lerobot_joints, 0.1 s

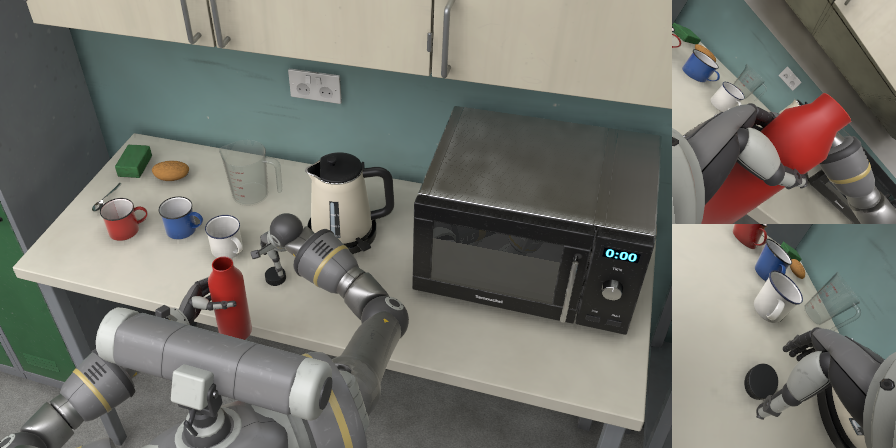R joints 71 44 -46 78 -131 67 -157, 738 -314 59, 0 0 -100, 100 0 0, 78, tips 13 -6 104, 18 84 105, 3 85 105, -10 85 102, -24 85 87. L joints 73 25 -73 101 -133 7 -76, 580 -163 185, -25 -97 0, -97 25 0, 66, tips 11 -1 105, 17 -82 106, 3 -77 105, -11 -78 102, -24 -81 90. Torso joints 217. Camera -548 60 1368, 68 -29 -67, -43 -90 -5
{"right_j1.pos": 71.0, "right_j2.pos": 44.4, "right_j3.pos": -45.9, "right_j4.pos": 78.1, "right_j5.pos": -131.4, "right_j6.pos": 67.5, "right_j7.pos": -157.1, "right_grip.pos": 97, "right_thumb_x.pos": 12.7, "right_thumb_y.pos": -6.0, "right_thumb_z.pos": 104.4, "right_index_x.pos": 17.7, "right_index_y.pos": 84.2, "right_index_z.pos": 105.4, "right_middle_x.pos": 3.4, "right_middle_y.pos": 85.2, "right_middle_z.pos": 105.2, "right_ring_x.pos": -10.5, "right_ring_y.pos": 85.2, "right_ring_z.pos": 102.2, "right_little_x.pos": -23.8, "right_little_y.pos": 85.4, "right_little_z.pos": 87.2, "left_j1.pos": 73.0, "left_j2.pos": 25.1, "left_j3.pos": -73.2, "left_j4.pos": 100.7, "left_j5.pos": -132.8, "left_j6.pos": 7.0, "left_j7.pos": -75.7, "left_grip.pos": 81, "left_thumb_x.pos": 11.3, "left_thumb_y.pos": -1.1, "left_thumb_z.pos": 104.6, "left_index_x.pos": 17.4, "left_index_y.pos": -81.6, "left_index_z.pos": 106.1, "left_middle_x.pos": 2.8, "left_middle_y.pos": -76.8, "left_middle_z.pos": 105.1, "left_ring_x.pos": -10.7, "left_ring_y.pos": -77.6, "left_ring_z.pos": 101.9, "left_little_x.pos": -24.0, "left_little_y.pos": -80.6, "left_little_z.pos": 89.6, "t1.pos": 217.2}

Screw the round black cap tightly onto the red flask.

{"right_j1.pos": 69.2, "right_j2.pos": 44.0, "right_j3.pos": -46.6, "right_j4.pos": 77.2, "right_j5.pos": -132.3, "right_j6.pos": 64.8, "right_j7.pos": -156.7, "right_grip.pos": 87, "right_thumb_x.pos": 12.7, "right_thumb_y.pos": -1.0, "right_thumb_z.pos": 104.4, "right_index_x.pos": 17.7, "right_index_y.pos": 79.2, "right_index_z.pos": 105.4, "right_middle_x.pos": 3.4, "right_middle_y.pos": 80.2, "right_middle_z.pos": 105.2, "right_ring_x.pos": -10.5, "right_ring_y.pos": 80.2, "right_ring_z.pos": 102.2, "right_little_x.pos": -23.8, "right_little_y.pos": 83.4, "right_little_z.pos": 88.2, "left_j1.pos": 73.0, "left_j2.pos": 25.1, "left_j3.pos": -73.1, "left_j4.pos": 100.8, "left_j5.pos": -132.8, "left_j6.pos": 7.1, "left_j7.pos": -75.7, "left_grip.pos": 62, "left_thumb_x.pos": 15.2, "left_thumb_y.pos": -48.1, "left_thumb_z.pos": 93.6, "left_index_x.pos": 17.4, "left_index_y.pos": -60.6, "left_index_z.pos": 108.1, "left_middle_x.pos": 3.5, "left_middle_y.pos": -65.1, "left_middle_z.pos": 104.3, "left_ring_x.pos": -10.4, "left_ring_y.pos": -70.5, "left_ring_z.pos": 102.0, "left_little_x.pos": -23.8, "left_little_y.pos": -77.6, "left_little_z.pos": 91.0, "t1.pos": 217.3}
